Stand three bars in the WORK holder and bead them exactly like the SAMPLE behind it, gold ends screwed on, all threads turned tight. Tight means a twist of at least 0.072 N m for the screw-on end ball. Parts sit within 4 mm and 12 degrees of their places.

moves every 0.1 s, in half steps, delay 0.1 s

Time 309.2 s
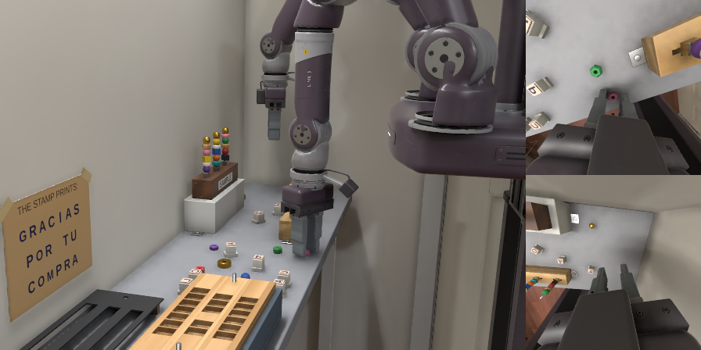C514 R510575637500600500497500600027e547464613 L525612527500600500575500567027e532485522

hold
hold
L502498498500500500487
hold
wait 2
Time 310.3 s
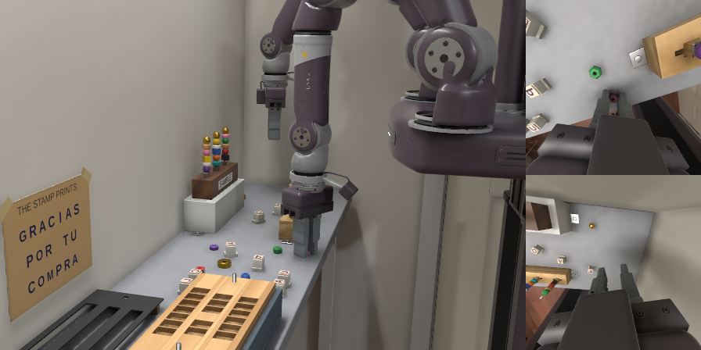C514 R510575637500600500497500600027e547464613 L525612527500600500575500567017e531486523

Re502500500 L502456500e509458495
L502430510500500500500
L501414520
L502424526
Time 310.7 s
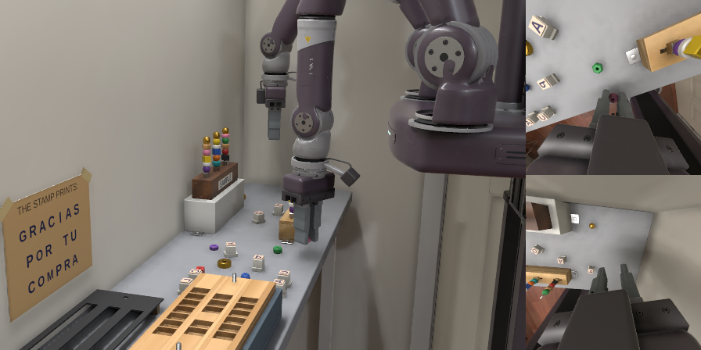C514 R510574637500600500497500600027e547464613 L525601529499600501575500567017e536472521

L503440530
L503450532500500498500
L504450540
L505442560
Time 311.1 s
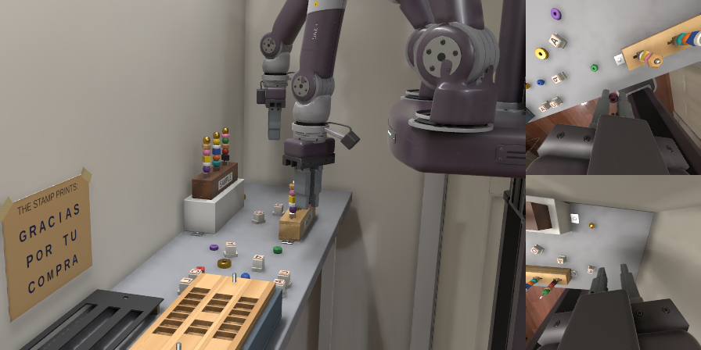C514 R510575637500600500497500600027e547464613 L525589534499600500574501567017e542465521

L506440580
L506448590
L505460596
L505468600
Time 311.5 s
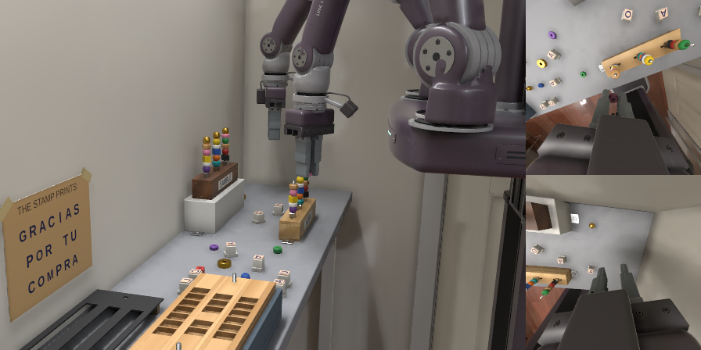C514 R510574637500600500497500600027e547464613 L525577551499600499574501567017e549459524

L507478600
L507486600
L506496590
L504504568
